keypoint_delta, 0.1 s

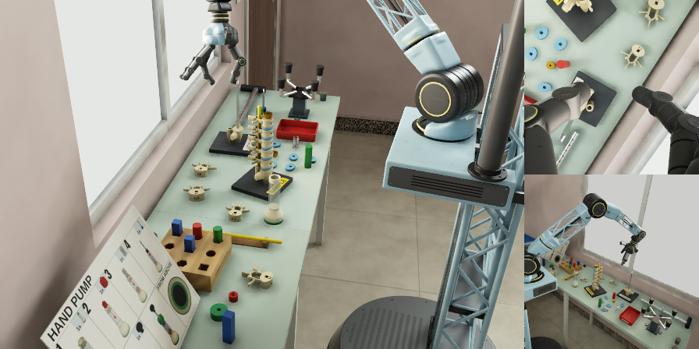R -120 706 1811, 4 95 -30, -96 -4 -29, 49, tips 0 -37 176, 30 124 157, 0 35 178, -30 124 157. Camera 1815, 1 51 86, 100 -2 0

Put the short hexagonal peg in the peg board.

R506494552505502511500502500t500500500i500500500r500499501
